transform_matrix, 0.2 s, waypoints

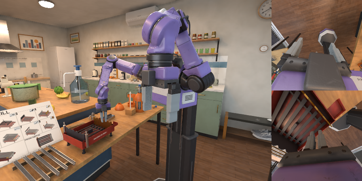R 412 -233 147, 0 0 -100, -99 13 0, 14. L 445 382 406, 0 0 -100, 0 -100 0, 94. Base. Camera 688 668 540, -50 -84 -20, -86 51 -1
right matrix: -0.125 -0.992 -0.005 0.412 -0.992 0.125 -0.002 -0.233 0.003 0.004 -1.000 0.147; gripper: 0.014
left matrix: 1.000 0.000 0.002 0.445 0.000 -1.000 -0.002 0.382 0.002 0.002 -1.000 0.406; gripper: 0.094
base: 0.000 0.000 0.000

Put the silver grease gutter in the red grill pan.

right matrix: -0.125 -0.992 -0.006 0.413 -0.992 0.125 -0.001 -0.235 0.002 0.006 -1.000 0.146
left matrix: 1.000 0.000 0.000 0.448 0.000 -1.000 0.000 0.380 0.000 0.000 -1.000 0.406
base: 0.019 -0.001 -0.077
